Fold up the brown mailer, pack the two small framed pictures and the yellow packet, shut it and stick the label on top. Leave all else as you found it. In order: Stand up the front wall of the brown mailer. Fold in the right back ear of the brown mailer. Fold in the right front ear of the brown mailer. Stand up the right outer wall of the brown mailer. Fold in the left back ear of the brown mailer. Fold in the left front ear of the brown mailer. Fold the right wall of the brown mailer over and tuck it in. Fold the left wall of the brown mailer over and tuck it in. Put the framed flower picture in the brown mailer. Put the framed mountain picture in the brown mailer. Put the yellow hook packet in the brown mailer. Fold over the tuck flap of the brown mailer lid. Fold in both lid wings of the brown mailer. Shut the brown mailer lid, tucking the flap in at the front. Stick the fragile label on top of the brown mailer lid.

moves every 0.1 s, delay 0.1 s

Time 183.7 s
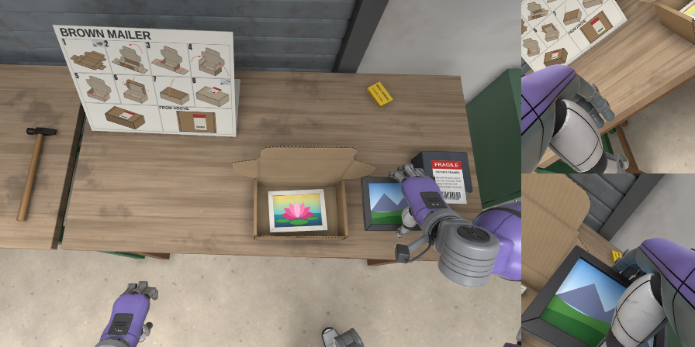C573 R571675287500600506498494600096t516487622i521610622m504609623r487609620e643650269 L444695233499600500498500400042t515482624i521425625m504425625r488424621e445678142

R467497493e467481514 Le500500499
R469499494e469479511
R470506496501500500500e472481508 Le500500499
R472514498e474483505
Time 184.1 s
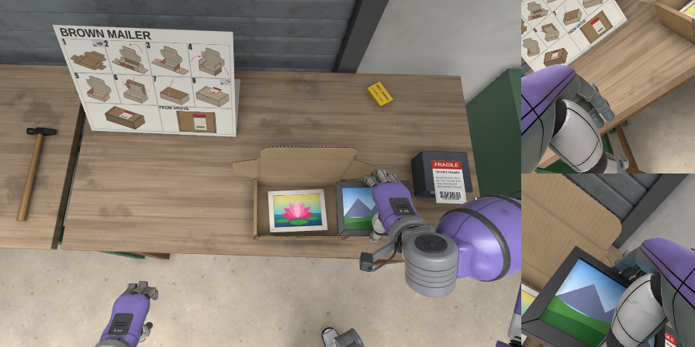C573 R556674284500600507498493600096t515487622i521610622m504609623r487609620e628642275 L444695233500600500498500400042t515482624i521425625m504425625r488424621e445677142

R473518499e476488505
R474519499501500501500e474487503
R476522499t497516503r501493502e476491503
R478524500e476502504
